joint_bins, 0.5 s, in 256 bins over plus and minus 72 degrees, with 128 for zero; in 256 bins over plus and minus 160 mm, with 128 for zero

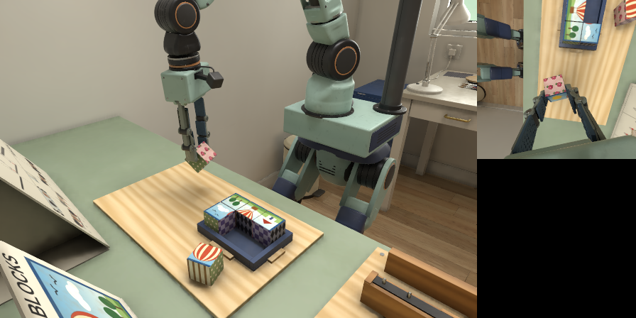R joints 20 20 10 110 -5 54 -118, 447 -82 130, -7 1 -100, 93 36 -6, 44. Torso joints 303. Base. Camera 860 475 453, -62 -64 -46, -71 71 -2

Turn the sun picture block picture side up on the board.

107 127 118 132 103 123 181 59 128 128 128 128
